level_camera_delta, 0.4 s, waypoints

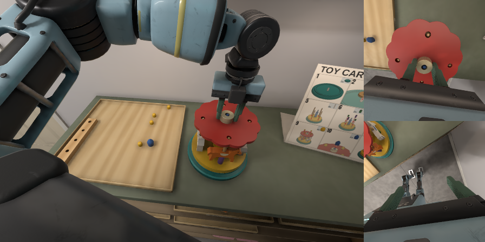R 304 125 6, 0 100 0, 92 0 -39, 110. L 131 293 307, 0 100 -1, 98 0 -21, 37. Base. Head 23 46. Camera 489, 0 72 70, 100 0 0

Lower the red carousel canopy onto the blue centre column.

R500500500 L500510499500500500488
